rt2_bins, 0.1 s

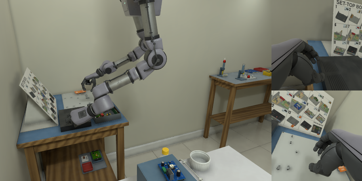R 328 -253 90, 22 9 -97, 96 -17 20, 35, tips 15 22 124, 23 72 125, 5 72 125, -11 40 66, -27 38 59. L 362 158 69, 29 -65 -71, -93 -36 -6, 36, tips 15 -21 124, 23 -72 126, 5 -72 125, -11 -40 66, -27 -38 60. Base. Camera 188 1105 566, -14 -93 -34, -99 15 1

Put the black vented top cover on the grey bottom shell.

0 139 141 128 132 126 138 159 128 128 128 128 128 128 128 128 128 128 128 128 128 128 128 128 128 128 128 128 128 160 128 128 128 128 128 128 128 128 128 128 128 128 128 128 128 128 128 128
